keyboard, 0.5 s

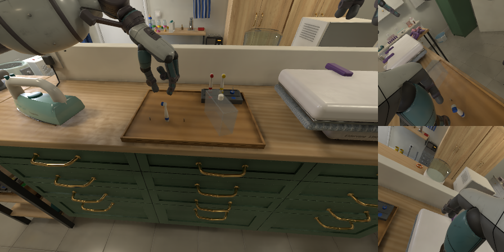R 349 20 383, 0 100 0, 31 0 95, 119, tips 21 -14 152, 30 130 154, 6 130 155. L -83 215 438, 1 100 1, -95 1 31, 14, tips 21 -34 153, 23 -83 155, 9 -54 93. Camera 341, 0 65 76, 100 0 0

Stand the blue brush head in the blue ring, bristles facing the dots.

L> d6 f24 s17 q2
